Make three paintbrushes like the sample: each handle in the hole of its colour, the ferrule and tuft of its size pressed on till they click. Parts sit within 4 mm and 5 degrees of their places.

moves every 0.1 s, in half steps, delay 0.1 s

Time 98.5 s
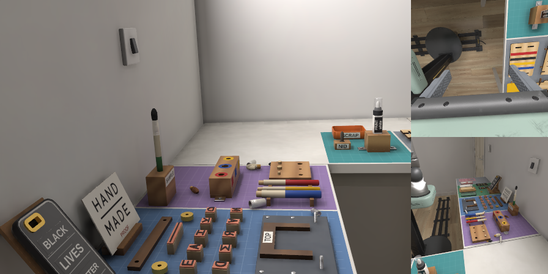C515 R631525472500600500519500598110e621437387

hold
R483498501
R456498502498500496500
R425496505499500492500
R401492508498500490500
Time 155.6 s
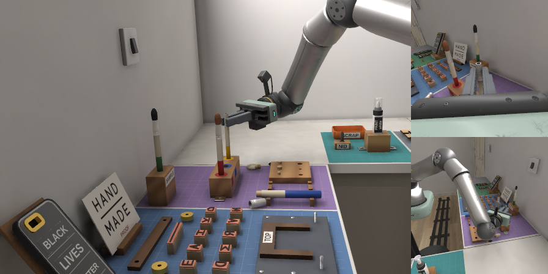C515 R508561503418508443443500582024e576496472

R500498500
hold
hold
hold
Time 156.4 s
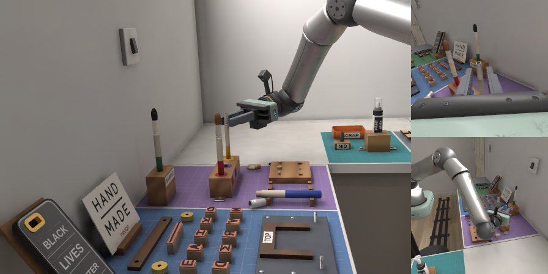C515 R510560504418510444443500582025e577494472

R535466527506530487500
R535468524509544484500
R527476520510552479500
R521482515507554477500
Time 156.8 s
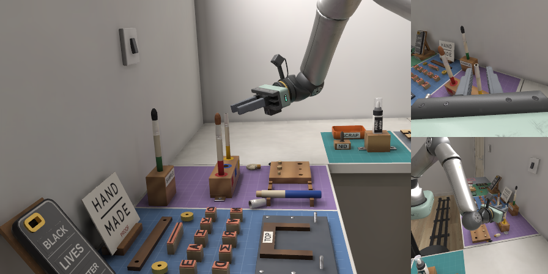C515 R517553509407523472471500596025e581476462

R522488514502556476500
R521494512499556476500
R521498510499556476518
R521502510497556476500
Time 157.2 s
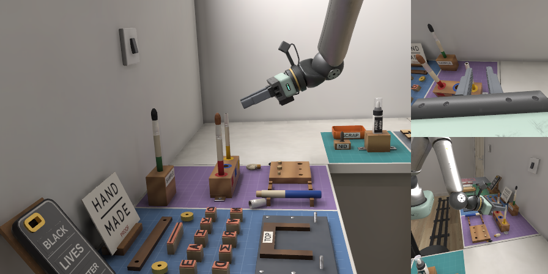C515 R521552512409540512514501599030e584460446

R521504510494556476500
R521508510491556477500
R520510507488556477500e499474436
R520514507485556477500
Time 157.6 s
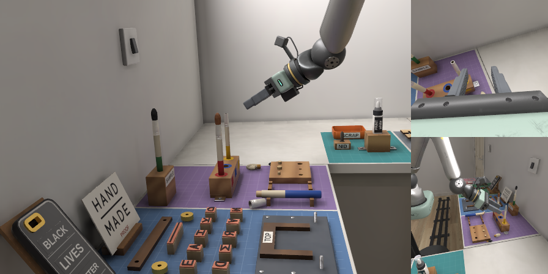C515 R526553514430556544554502584043e586452431

R520518507482554477500
R521518510481554479500
R519522508477554481500
R520526507474552481500
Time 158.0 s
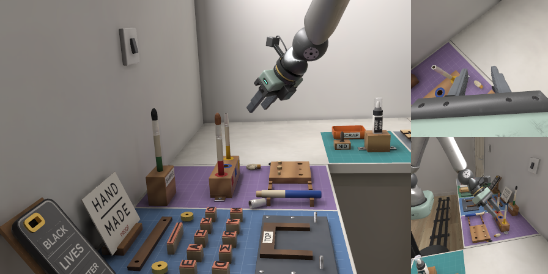C515 R531557515461573556583502555043e585451426

R524528509472552484500
R522530508469550487500
R520534507465548489500
R523538507462546492500
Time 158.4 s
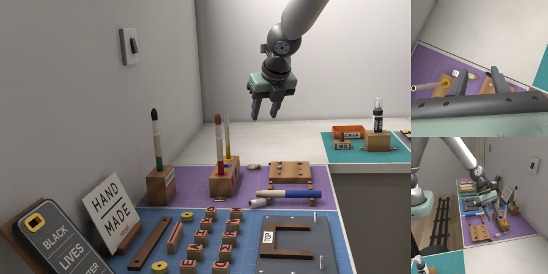C515 R535564517490588546598501519043e586454437

R520542507460546495500
R519546508456544500500
R519552508456540502500
R519560508459532505500
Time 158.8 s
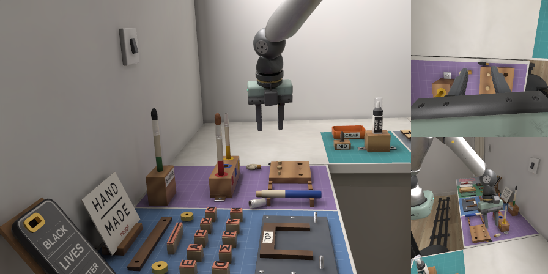C515 R540574518502599517599501485043e586463453

R512564507466524506500
R508554506481514505500
R502536501
R501518498
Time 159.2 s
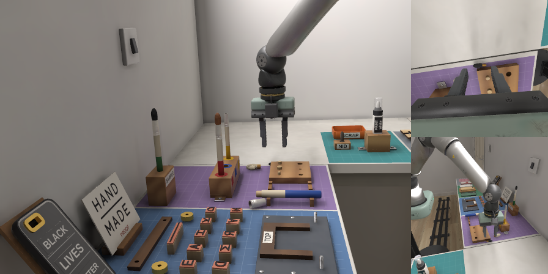C515 R541586519500600500596500473043e586472463

hold
hold
hold
R499518502500498500500
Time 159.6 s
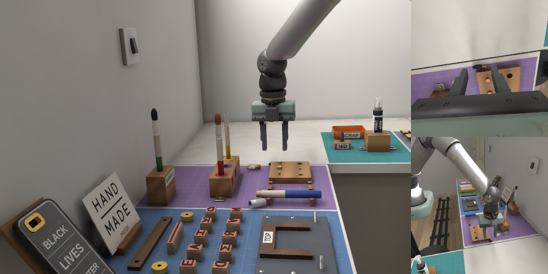C515 R542586520500600500596500473043e586472463

R497534500500496500500
R497542500500496500500
R500538500
R500528500
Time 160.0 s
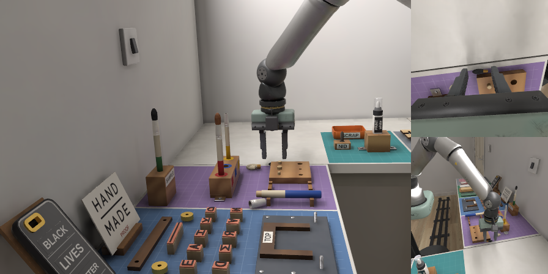C515 R541594520500600500597500476043e584477466

R500518500
R500508500
R500506500
Re505502507
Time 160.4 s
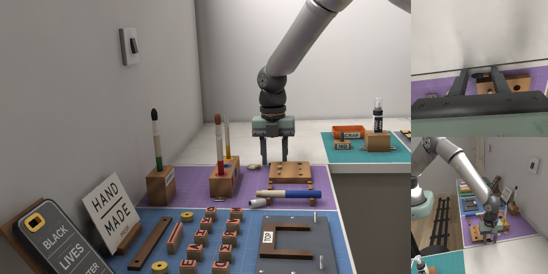C515 R541597520500600500597500476043e583478466

R500500500500500500485
hold
hold
hold
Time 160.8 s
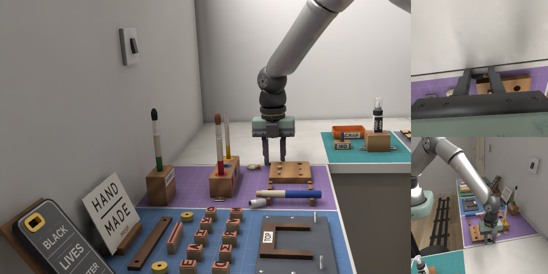C515 R541597520500600500597500476032e584478467

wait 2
R500494500
R498482499
R496460492501492498500
R493442481504482498500
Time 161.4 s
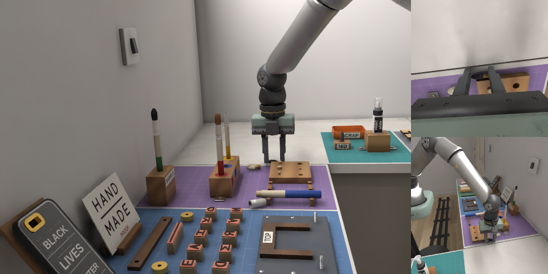C515 R541593519500600501598500478032e585476465

R486444464507468498500
R481458455508452496500
R475480452507444498500
R469500456503442500500
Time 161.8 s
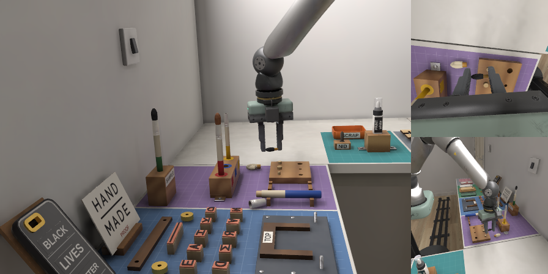C515 R537583510500600507599499511032e586467457

R458524462496444499500
R452544467491448498500
R460554479490462499500
R471554488493476499500
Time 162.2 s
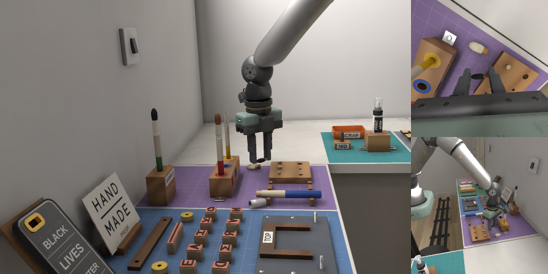C515 R528592503500600502588499547032e582473461

R484538497496488499500
R494520498
hold
hold
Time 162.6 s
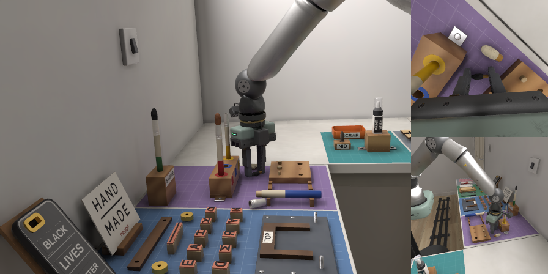C515 R526597502500600500586500552032e580478463

hold
R500500500500500500511
hold
hold
hold
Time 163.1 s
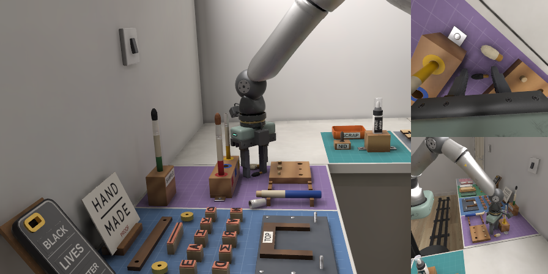C515 R526597502500600500586500552043e580478463

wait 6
R500490500
R500476500502498501500
R503454500503482503500e526472493
R507438498503462503500
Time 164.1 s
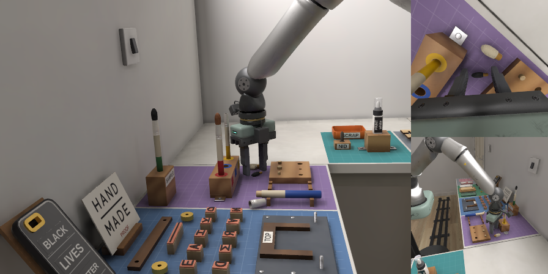C515 R526593502499600501584500554043e583474462

R510442498506448502500
R507456495506440502500
R505468497503438503500
R504472498502438504478
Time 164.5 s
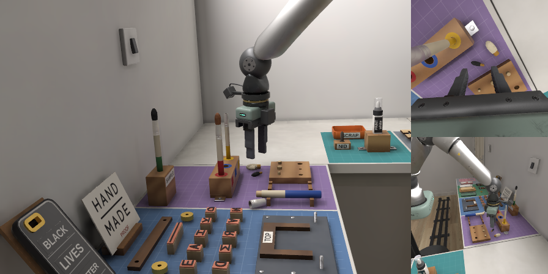C515 R527582501497600504556499583043e591468461

R503476497500438503500
R503480497502436501500
R501486496501436498500
R498492496500438497500
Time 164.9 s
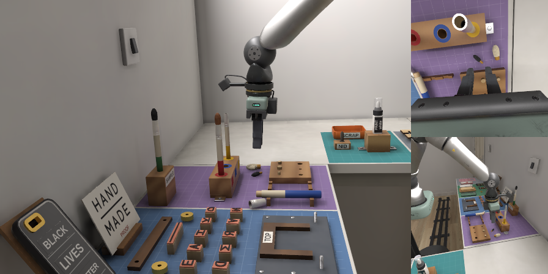C515 R528577501493600502510498599021e597466464

R493500496498438496500e511518525
R491510498500440494500e504524527
R491526498501446493500
R490540499501454493500
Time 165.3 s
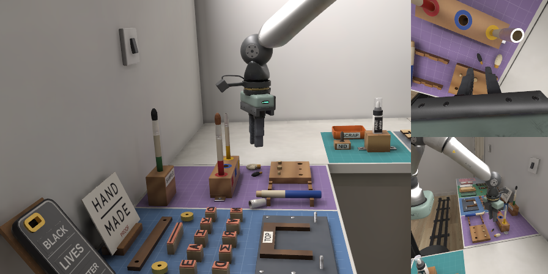C515 R527578500497600500465499594021e597471469

R492540501501472496500
R497534500501490498500
R500518500
hold
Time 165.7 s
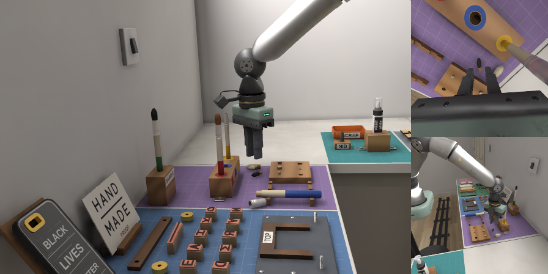C515 R525586500500600500448500586021e594476471

hold
R500518497500502500500
R500536497
R500542497500502500500
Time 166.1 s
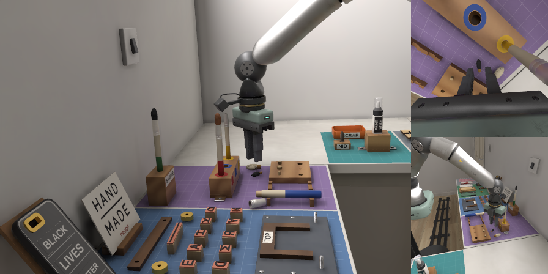C515 R525589500500600500449500586021e593478472

R498538499
R500530500
R500520500
R500510500
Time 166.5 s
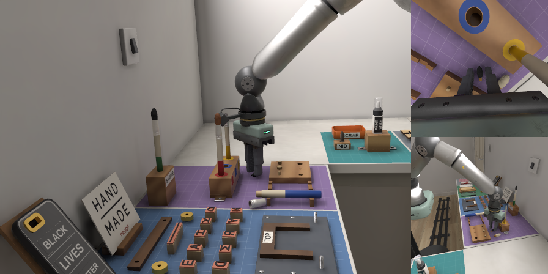C515 R525596500500600500450500586021e591481473

R500504500
hold
R500500500500500500479
hold
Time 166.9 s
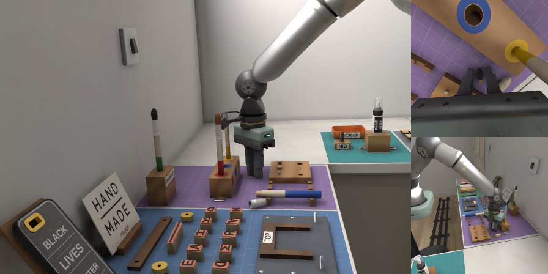C515 R525597500500600500450500586019e590481473

hold
hold
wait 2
R500488500
R500468500
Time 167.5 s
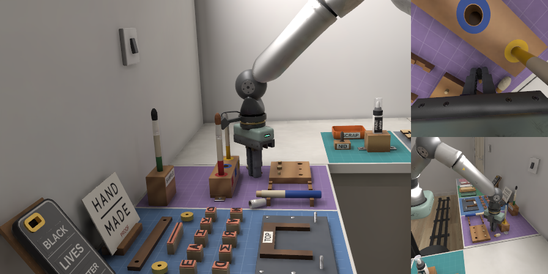C515 R525597500500600500450500586009e591481473

R498434499499504502500
R497406500496510507500
R492400501493524518500e553452487
R484408500490538528500
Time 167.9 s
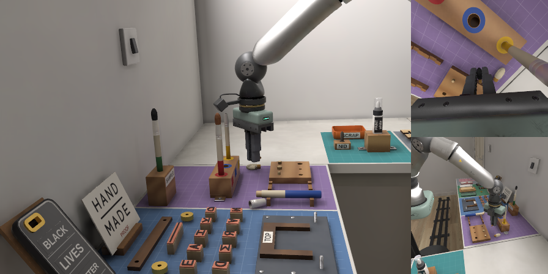C515 R525581500495600499455499589009e598471469

R480416502489546535500
R482424500492546538500
R480432502495544540500
R479436500498544543500
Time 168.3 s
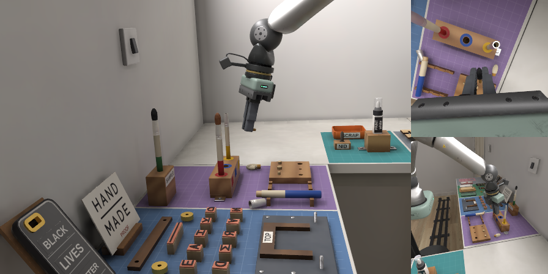C515 R520563500468595499488497599009e611461465

R479442500502542544500
R479446503505540546500
R479450503510538547500
R481456505513536547500
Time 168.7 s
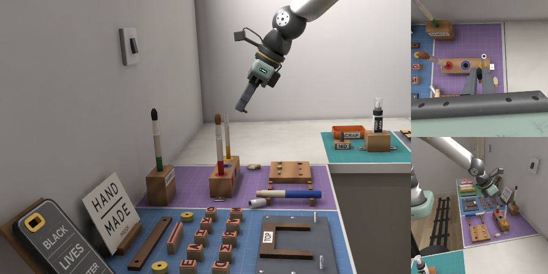C515 R516550500440579516521497598009e619453457

R478462505515532547500
R479468509518528550500
R481476507523522551500
R482484509524518549500
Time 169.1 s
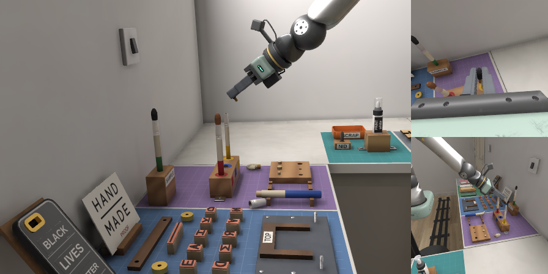C515 R512542501423550540544498590009e619453456

R483494511526512550500
R486506514526506550500
R490528512522502542500
R492544509515498529500
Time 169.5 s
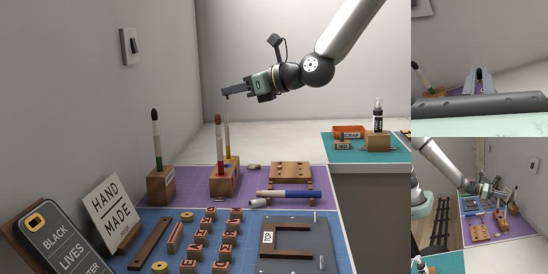C515 R509542504415512552552500585009e615469473

R496538505508498515500
R499520502503498505500
R498506499
hold
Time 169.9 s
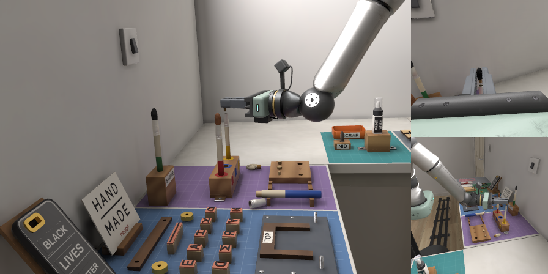C515 R508549504414500551551500586009e613477479

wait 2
R500502500
R502504501
R502508501
R502510501
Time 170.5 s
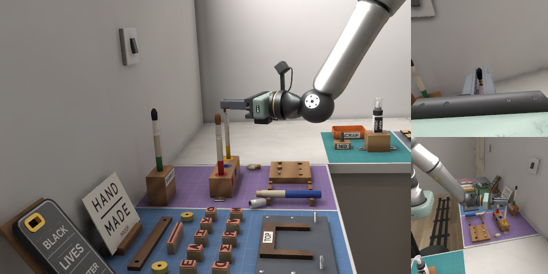C515 R508550505414500551551500586009e613478480

R500510500
R500514500
R500500500500500500500
R500500500497500497500
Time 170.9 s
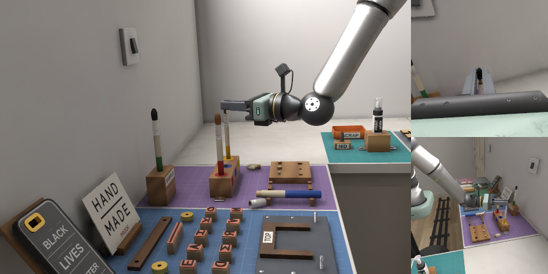C515 R508550505414498551551500586009e613479480

hold
hold
hold
hold
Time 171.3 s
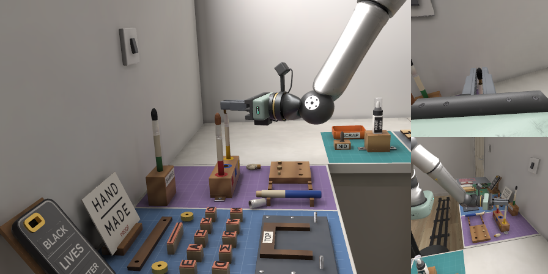C515 R508550505414500551551500586009e613478480

R500498500
R500494500
hold
hold
hold
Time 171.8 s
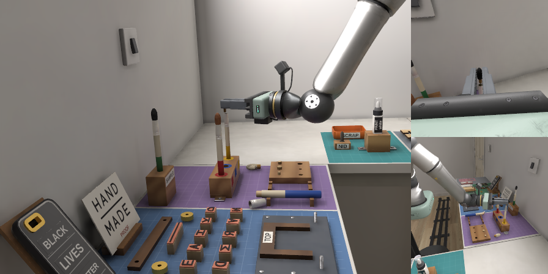C515 R508549505414500551551500586009e613477479

hold
hold
hold
hold
